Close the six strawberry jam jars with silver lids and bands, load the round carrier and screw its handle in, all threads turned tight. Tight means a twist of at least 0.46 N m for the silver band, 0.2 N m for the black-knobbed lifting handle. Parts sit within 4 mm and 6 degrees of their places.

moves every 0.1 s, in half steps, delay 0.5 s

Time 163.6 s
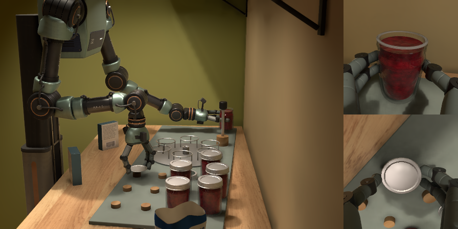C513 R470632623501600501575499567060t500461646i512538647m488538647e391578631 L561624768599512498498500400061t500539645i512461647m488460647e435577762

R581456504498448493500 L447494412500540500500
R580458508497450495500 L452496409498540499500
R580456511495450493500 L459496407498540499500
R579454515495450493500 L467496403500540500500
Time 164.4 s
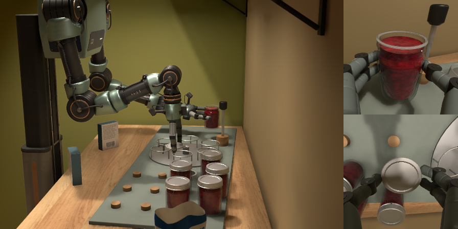C513 R504611623506600502506498600060t500461646i512538647m488538647e426579629 L541616737588511453453500412061t500539645i512461647m488460647e417578765

R569454536494446500500 L512488397500532500500
R568454543496442502500 L519484395500530500500
R565458548497442503500 L524484399500526500500
R558464552496444505500 L528484400500522500500
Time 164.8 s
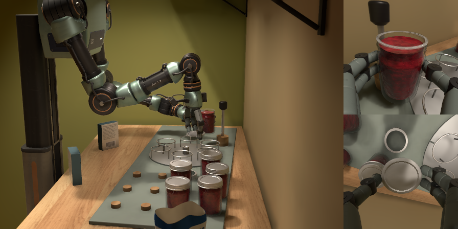C513 R524600628509600502463502593060t500461646i512538647m488538647e447571634 L535615712568512428427500431061t500539645i512461647m488460647e422580755

R551472552496446505500 L531484403500518500500
R540480545498450506500 L534482402501516498500
R530488536499454504500 L534480405501512498500
R520498525500460503500 L532480414502510501500
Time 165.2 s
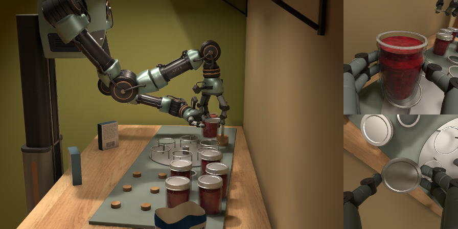C513 R540591637506600502428503569060t500461646i512538647m488538647e463559638 L538613690550511414414500450061t500539645i512461647m488460647e436579743

R511504518499468502500 L527484426502508501500
R503504508500478500500 L521488445
R499504504501486498500 L515488461500502500500
L508490475
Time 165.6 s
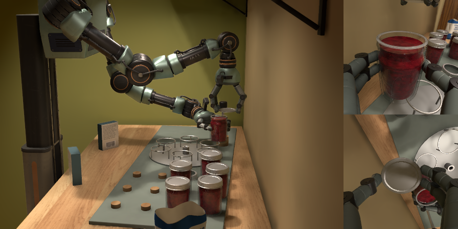C513 R551586647501600500407501536060t500461646i512538647m488538647e473547642 L545611668538511408408500461061t500539645i512461647m488460647e451573731

R496498502500498500500 L503492487
L500496494
hold
L496496502
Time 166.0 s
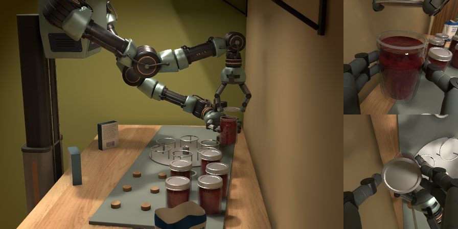C513 R554587650500600500401500514060t500461646i512538647m488538647e475544642 L552608653534511407406500466061t500539645i512461647m488460647e463565725

hold
hold
R496498499
hold
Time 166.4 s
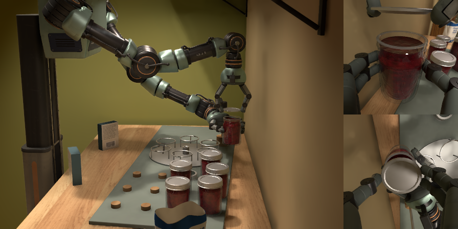C513 R554587651500600500401500512060t500461646i512538647m488538647e475544642 L553607650534511406406500466061t500539645i512461647m488460647e465563724

R496498499
hold
R496498499
L494494500
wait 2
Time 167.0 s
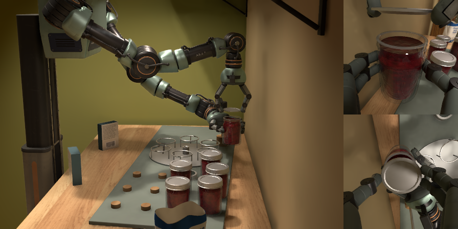C513 R553587650500600500401500512060t500461646i512538647m488538647e475544642 L553607650534511407406500466061t500539645i512461647m488460647e465564724

R497502500
R497510500497500500500
R497518500496500499500
R497520500
R496520499
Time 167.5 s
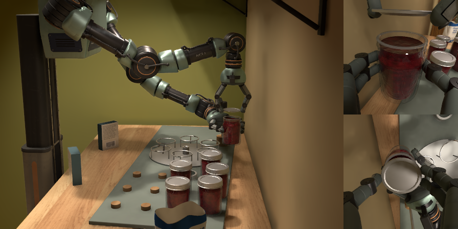C513 R553587650500600500401500512060t500461646i512538647m488538647e475544642 L553607650534511407406500466061t500539645i512461647m488460647e464564724

R497516497
R496512499
R497508500
hold
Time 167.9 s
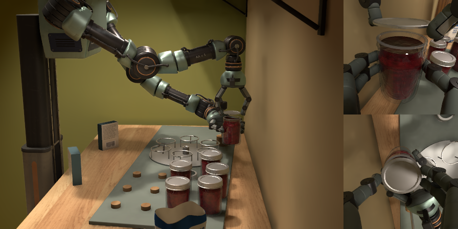C513 R554591650500600498401500512060t500461646i512538647m488538647e475545643 L553607650534511407406500466061t500539645i512461647m488460647e464564724

hold
hold
R496498499500498500500t500502500i500499500m500498500
R496498499500494500500t500499500i500500501m500499500
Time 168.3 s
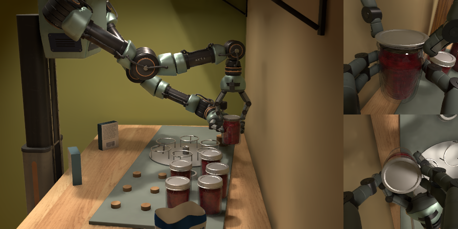C513 R554594650500600498401500512060t500461646i512538647m488538647e474545642 L553607650534511407406500466061t500539645i512461647m488460647e464564724

R497498500500492500500t500498500i500502500m500502500
R496496502t500497500i500503500m500503500
R496484502498502499500t500496500i500504500m500505500
R494474498498512499500t500492500i500508500m500508500
R486474488501526498500
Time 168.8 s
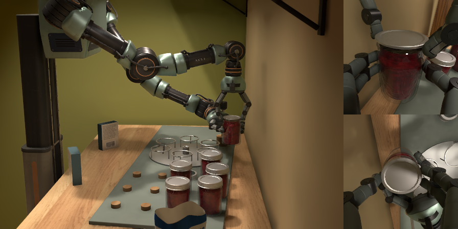C513 R554595650500600498401500511060t500461646i512538647m488538647e474545642 L553607650534512407406500466061t500539645i512461647m488460647e464564724

R474482475503540497500m500504500
R453500457503552497500
R435520441503562497500
R422534438503566497500
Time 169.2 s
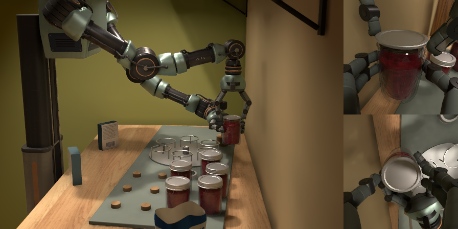C513 R553592650500600498401501512069t500456646i512543647m488543647e474545643 L553607650534511407406500466061t500539645i512461647m488460647e464564724

R415542440504564498500
R407550446503560500500
R406556453502556501500
R408564460500550503500
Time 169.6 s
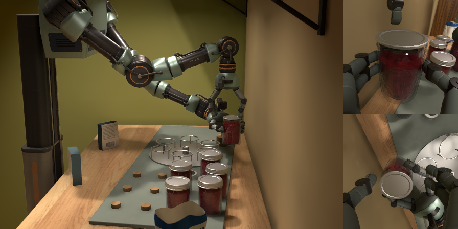C513 R545592641502600500412502548078t500452646i512547647m488546647e466556640 L553607650534511406406500466061t500539645i512461647m488460647e464564724

R418572464500542503500
R441582470499532504500
R464588474499522504500
R485578484499514504500 L499498502
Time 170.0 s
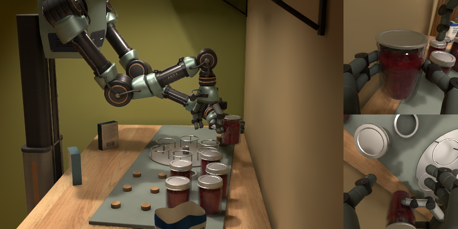C513 R526603629503600501442501582078t500452646i512547647m488546647e448570634 L553607650534511406406500466061t500539645i512461647m488460647e464564724

R495562490499512502500
R498540496500510500500
R497522500500508500500
R496508502
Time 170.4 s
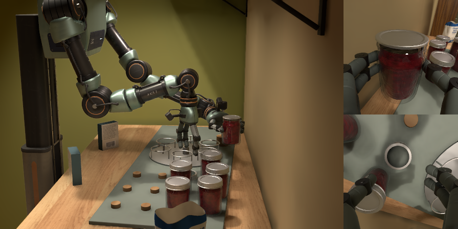C513 R512621623501600500465500594078t500452646i512547647m488546647e434577629 L552607650534511407406500466061t500539645i512461647m488460647e464564724

hold
hold
hold
hold
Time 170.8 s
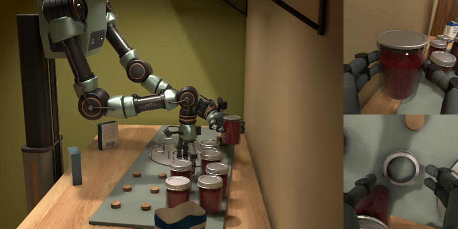C513 R512631621500600500472500596078t500452646i512547647m488546647e433577627 L553607650534512407406500466061t500539645i512461647m488460647e465564724

hold
R499498502
R500496503
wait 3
R498506499
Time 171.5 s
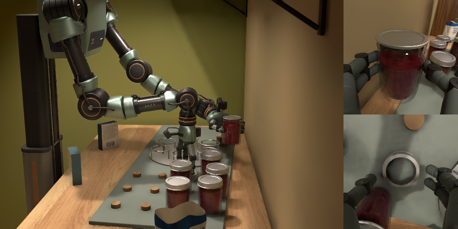C513 R512631621500600500473500596078t500452646i512547647m488546647e432577627 L553607650534512407406500466061t500539645i512461647m488460647e465564724

R497514497
R496520499
R496522499
R497518500
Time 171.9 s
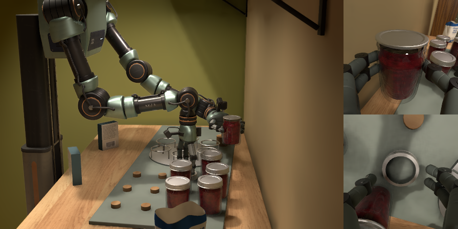C513 R512631621500600500473500596078t500452646i512547647m488546647e433577627 L553607650534512407406500466061t500539645i512461647m488460647e464564724

R497512500
hold
hold
hold
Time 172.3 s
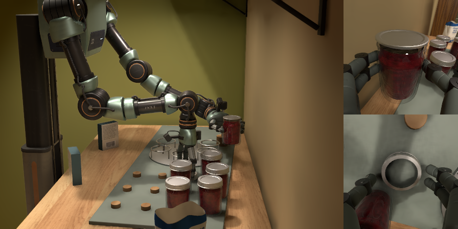C513 R512636621500600500473500596078t500452646i512547647m488546647e432577627 L553607650534512407406500466061t500539645i512461647m488460647e464564724

Rt500505500i500496500m500495500
R497498503
hold
Rt500503500i500496500m500495500
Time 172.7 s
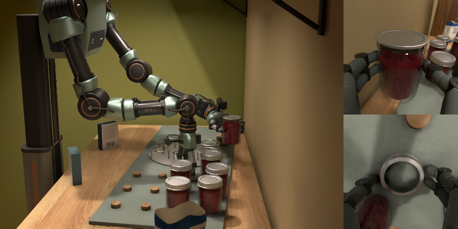C513 R512637621500600500473500596078t500452646i512547647m488546647e432578627 L553607650534512407406500466061t500539645i512461647m488460647e464564724

R497498500t500504500i500496500m500495500
Rt500499500i500496500m500500499
Ri500496500m500501500
Rt500506499i500497499m500496499
Rt500518497i500489498m500487499
Rt500529494i500482497m500479497
Rt500529493i500479496m500478496
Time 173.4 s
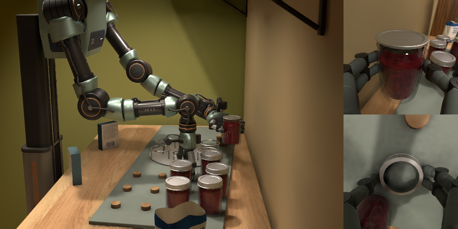C513 R512637621500600500473500596068t500456646i512541647m488541647e432578627 L553607650534512407406500466061t500539645i512461647m488460647e464564724

Rt500530493i500477496m500476496
Rt500529493
hold
hold
R499480502501496498500
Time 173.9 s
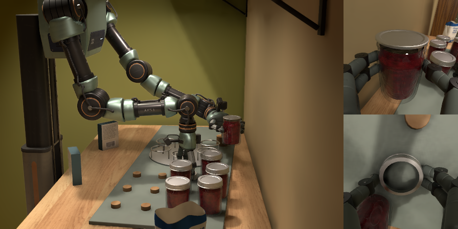C513 R512637621500600500473500596064t500459645i512540647m488540646e432578627 L553607650534512407406500466061t500539645i512461647m488460647e464564724

R497458503501490498500
R501426508500484497500
R505398515500478494500
R521388521499474492500
R539388525499470492500
R560396525498464493500
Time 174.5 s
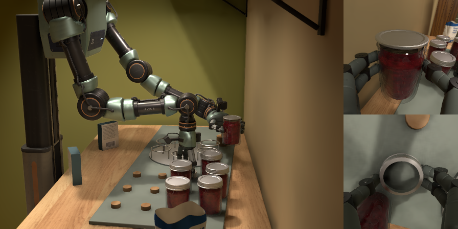C513 R512633621500600500469500595064t500459645i512540647m488540646e432578627 L553607650534512407406500466061t500539645i512461647m488460647e464564724

R576408528497458492500
R583422532497452495500
R587426540497448497500
R580434551496448502500
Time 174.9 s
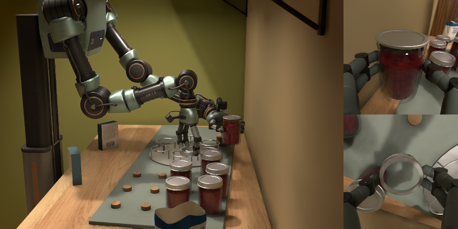C513 R517611625506600500452503588064t500459645i512540647m488540646e437576631 L552607650534511407406500466061t500539645i512461647m488460647e465564724

R578440562493444505500
R566456565493446508500
R553470561495452509500
R535490548498460509500
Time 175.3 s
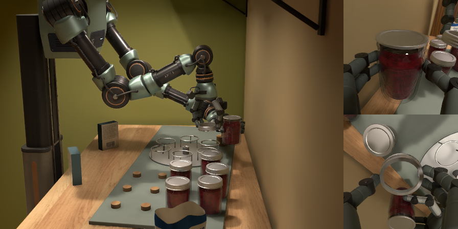C513 R535593632509600501425506566064t500459645i512540647m488540646e456565636 L553607650534512407406500466061t500539645i512461647m488460647e464564724

R521504534500466506500
R508512518500476503500
R502514507500486500500
R497510503
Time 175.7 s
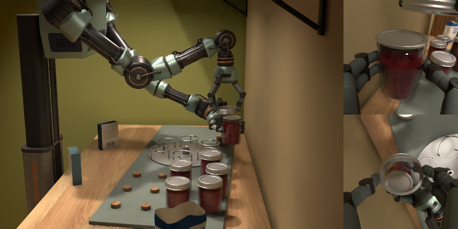C513 R549584643504600499406504535064t500459645i512540647m488540646e469553640 L553607650534512407406500466061t500539645i512461647m488460647e464564724

hold
R497498500
hold
hold
